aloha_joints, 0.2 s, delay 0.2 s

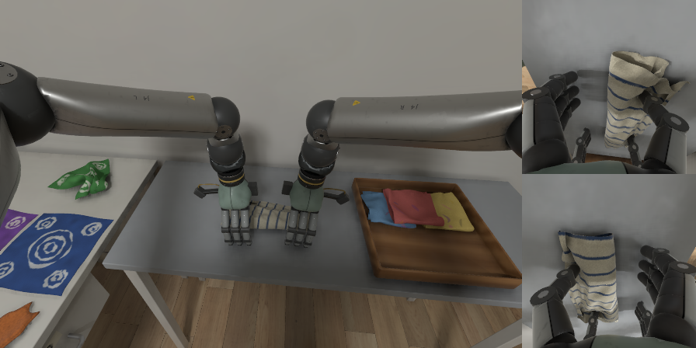R joints 106 15 -117 86 -63 23 -18, 560 -49 21, -7 11 -99, -100 0 7, 89, tips 0 -54 145, 23 53 146, 0 53 147, -23 53 147. L joints 107 22 -117 91 -64 21 -20, 551 93 21, -7 -12 -99, 100 -1 -7, 90, tips 0 55 145, 23 -53 147, 0 -53 147, -23 -53 147. Torso joints 618. Base. Camera 140 8 553, 75 7 -66, 9 -100 0
[1.866, 0.389, -2.039, 1.594, -1.121, 0.371, -0.356, 0.72, 0.000, 0.055, 0.145, 0.023, -0.053, 0.147, 0.000, -0.053, 0.147, -0.023, -0.053, 0.147, 1.857, 0.266, -2.040, 1.501, -1.105, 0.401, -0.307, 0.71, 0.000, -0.054, 0.145, 0.023, 0.053, 0.146, 0.000, 0.053, 0.147, -0.023, 0.053, 0.147, 0.618, 0.000, 0.000, 0.000]

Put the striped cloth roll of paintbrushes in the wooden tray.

[1.863, 0.385, -2.041, 1.585, -1.122, 0.379, -0.360, 0.70, 0.000, 0.053, 0.146, 0.023, -0.053, 0.147, 0.000, -0.053, 0.147, -0.023, -0.053, 0.147, 1.854, 0.263, -2.042, 1.492, -1.106, 0.410, -0.312, 0.69, 0.000, -0.052, 0.145, 0.023, 0.053, 0.147, 0.000, 0.053, 0.147, -0.023, 0.053, 0.147, 0.618, -0.026, 0.000, 0.000]
